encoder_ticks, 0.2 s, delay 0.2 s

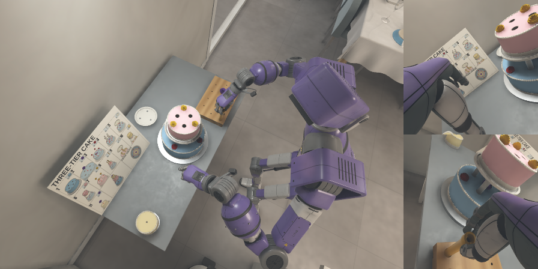R joints 26 56 -17 124 59 -61 -9, 398 -204 852, 0 0 -100, 70 72 0, 17, tips 15 28 125, 24 61 125, 6 61 125, -10 40 65. L joints 39 50 -9 129 48 -74 18, 476 221 973, 17 -6 -98, -92 35 -18, 70, tips 15 12 123, 15 -101 125, 6 -44 74, -10 -40 66. Torso joints 443. Base. Camera 455 477 1901, 2 -44 -90, -97 -22 8
2346,2683,1852,3463,2722,1352,1943,17,15,28,125,24,61,125,6,61,125,-10,40,65,2491,2621,1946,3517,2593,1202,2247,70,15,12,123,15,-101,125,6,-44,74,-10,-40,66,443,0,0,2048

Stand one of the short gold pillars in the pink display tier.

2442,2709,1873,3523,2786,1253,2013,1,16,42,120,22,54,123,6,53,123,-10,40,60,2491,2621,1946,3517,2594,1202,2247,70,15,12,123,14,-105,123,6,-44,74,-10,-40,66,443,0,0,2048
